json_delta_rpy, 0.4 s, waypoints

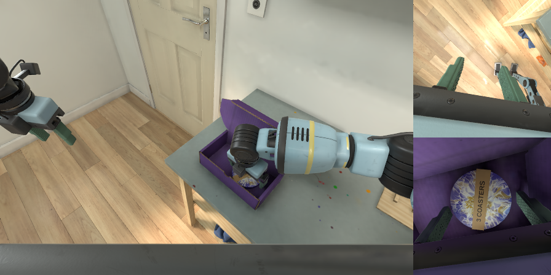R 462 -133 28, 16 -18 -97, -71 -70 1, 110. L 432 358 246, 13 0 -99, -16 -99 -2, 60. Base. Head 0 50. Camera 119 0 616, 64 0 -76, 0 -100 0

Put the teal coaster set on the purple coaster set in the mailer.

{"right": {"position": {"x": -34.0, "y": -14.2, "z": 114.5}, "rotation": {"roll": 0.7, "pitch": 0.1, "yaw": -4.4}}, "left": {"position": {"x": -0.1, "y": 0.0, "z": 0.5}}, "base": {"forward": 0.0, "left": -0.1, "turn_left": 0.0}}
